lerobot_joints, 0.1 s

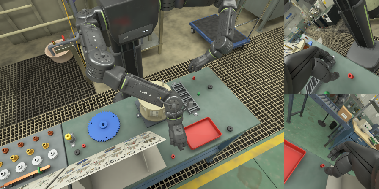R joints 94 13 -116 65 66 -56 80, 675 -70 121, -2 0 -100, 98 -22 -2, 24, tips 12 21 104, 20 57 105, 6 58 105, -8 34 56, -18 33 50. L joints 86 73 -108 113 120 -64 -88, 361 254 96, 0 -1 -100, 39 92 -1, 24, tips 13 -21 104, 20 -58 106, 5 -58 105, -8 -34 56, -18 -33 50. Torso joints 770. Base. Camera 837 -281 824, -53 21 -82, 44 90 -6
{"right_j1.pos": 93.8, "right_j2.pos": 12.7, "right_j3.pos": -115.9, "right_j4.pos": 65.0, "right_j5.pos": 66.4, "right_j6.pos": -56.4, "right_j7.pos": 79.6, "right_grip.pos": 30, "right_thumb_x.pos": 12.4, "right_thumb_y.pos": 20.9, "right_thumb_z.pos": 104.3, "right_index_x.pos": 20.4, "right_index_y.pos": 57.4, "right_index_z.pos": 105.2, "right_middle_x.pos": 5.5, "right_middle_y.pos": 58.0, "right_middle_z.pos": 104.9, "right_ring_x.pos": -8.3, "right_ring_y.pos": 33.8, "right_ring_z.pos": 55.7, "right_little_x.pos": -18.1, "right_little_y.pos": 32.6, "right_little_z.pos": 50.0, "left_j1.pos": 86.2, "left_j2.pos": 73.4, "left_j3.pos": -107.8, "left_j4.pos": 112.8, "left_j5.pos": 120.3, "left_j6.pos": -63.7, "left_j7.pos": -88.0, "left_grip.pos": 30, "left_thumb_x.pos": 12.8, "left_thumb_y.pos": -21.3, "left_thumb_z.pos": 104.4, "left_index_x.pos": 19.6, "left_index_y.pos": -57.9, "left_index_z.pos": 105.7, "left_middle_x.pos": 5.5, "left_middle_y.pos": -57.8, "left_middle_z.pos": 105.3, "left_ring_x.pos": -8.2, "left_ring_y.pos": -33.7, "left_ring_z.pos": 55.9, "left_little_x.pos": -17.8, "left_little_y.pos": -32.9, "left_little_z.pos": 50.3, "t1.pos": 770.4, "forward.pos": 0.0, "left.pos": 0.0, "turn_left.pos": 0.0}

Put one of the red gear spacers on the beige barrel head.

{"right_j1.pos": 88.3, "right_j2.pos": 11.5, "right_j3.pos": -116.0, "right_j4.pos": 54.8, "right_j5.pos": 65.7, "right_j6.pos": -50.5, "right_j7.pos": 74.3, "right_grip.pos": 30, "right_thumb_x.pos": 12.5, "right_thumb_y.pos": 21.1, "right_thumb_z.pos": 104.0, "right_index_x.pos": 20.4, "right_index_y.pos": 57.5, "right_index_z.pos": 105.2, "right_middle_x.pos": 5.5, "right_middle_y.pos": 58.0, "right_middle_z.pos": 104.9, "right_ring_x.pos": -8.4, "right_ring_y.pos": 34.0, "right_ring_z.pos": 55.5, "right_little_x.pos": -17.9, "right_little_y.pos": 32.6, "right_little_z.pos": 50.1, "left_j1.pos": 84.5, "left_j2.pos": 74.8, "left_j3.pos": -108.2, "left_j4.pos": 111.5, "left_j5.pos": 119.9, "left_j6.pos": -63.5, "left_j7.pos": -91.3, "left_grip.pos": 30, "left_thumb_x.pos": 12.9, "left_thumb_y.pos": -21.0, "left_thumb_z.pos": 104.5, "left_index_x.pos": 19.6, "left_index_y.pos": -57.8, "left_index_z.pos": 105.7, "left_middle_x.pos": 5.4, "left_middle_y.pos": -57.9, "left_middle_z.pos": 105.4, "left_ring_x.pos": -8.3, "left_ring_y.pos": -33.7, "left_ring_z.pos": 55.2, "left_little_x.pos": -17.6, "left_little_y.pos": -32.9, "left_little_z.pos": 50.4, "t1.pos": 770.5, "forward.pos": 0.1, "left.pos": 0.2, "turn_left.pos": 0.0}
